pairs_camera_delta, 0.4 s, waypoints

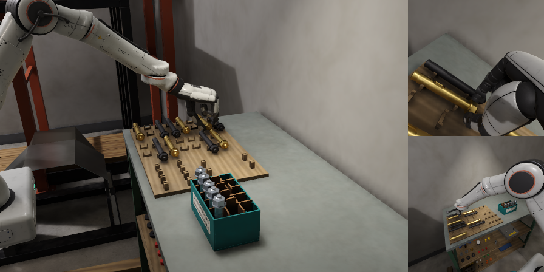R 15 -42 1389, 23 86 45, 92 -34 19, 7, tips 21 47 176, 22 87 177, 9 64 89, -14 60 80, -31 60 72. Base. Camera 553, -3 -92 -40

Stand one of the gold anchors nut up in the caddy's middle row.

position x=+0 y=-37 z=-10 rotation rx=+2.2 ry=-2.7 rz=+5.7 grip=-7 thumb thumb_x=+1 thumb_y=+14 thumb_z=-4 index index_x=+2 index_y=-11 index_z=-3 middle middle_x=+0 middle_y=-1 middle_z=+0 ring ring_x=+0 ring_y=+0 ring_z=+0 little little_x=+1 little_y=+0 little_z=+0 | base forward=+0 left=+0 turn_left=+0.0
